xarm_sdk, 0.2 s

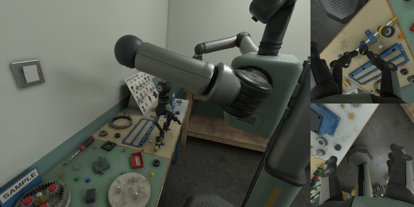R 472 -365 175, 0 -1 -100, -48 -88 1, 126, tips 0 -75 145, 23 74 147, 0 74 147, -23 74 147. L 419 105 88, -5 3 -100, 42 91 1, 21, tips 0 20 145, 23 -101 130, 0 -18 147, -23 -99 132. Base. Camera 26 685 553, 56 -72 -42, -78 -63 3
right.set_servo_cartesian([471.5, -365.1, 174.9, 179.5, -0.2, -28.7])
right.set_gripper_position(850)
right.move_thumb(0.0, -75.3, 145.1)
right.move_index(23.0, 73.6, 146.7)
right.move_middle(0.0, 73.6, 146.7)
right.move_ring(-23.0, 73.6, 146.7)
left.set_servo_cartesian([419.3, 105.1, 88.0, 179.6, -3.2, 155.4])
left.set_gripper_position(141)
left.move_thumb(0.0, 20.1, 144.9)
left.move_index(23.0, -101.4, 129.8)
left.move_middle(0.0, -18.5, 146.8)
left.move_ring(-23.0, -99.2, 132.3)
base.move(0.0, 0.0, 0.0)

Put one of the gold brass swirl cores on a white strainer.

right.set_servo_cartesian([471.3, -365.3, 175.0, 179.5, -0.2, -28.7])
left.set_servo_cartesian([419.0, 105.1, 88.2, 179.6, -3.2, 155.4])
left.set_gripper_position(159)
left.move_thumb(0.0, 21.2, 144.8)
left.move_index(23.0, -102.6, 128.7)
left.move_middle(0.0, -19.3, 146.7)
left.move_ring(-23.0, -102.7, 129.3)
base.move(0.1, -0.1, 0.0)
